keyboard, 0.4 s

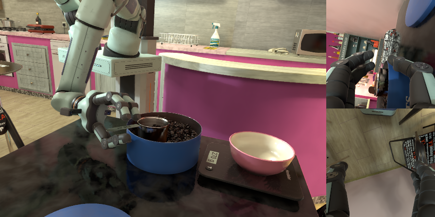R -672 96 745, 0 100 0, 74 0 -67, 152, tips 0 -92 177, 15 90 178, -15 90 178. L -73 216 476, 74 -2 -68, -15 97 -20, 30, tips 0 27 176, 15 -25 178, -15 -25 178. Camera 1074, 2 33 94, 100 -6 0

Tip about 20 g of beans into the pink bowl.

L> a1 r1 s1 i5 e5 l3
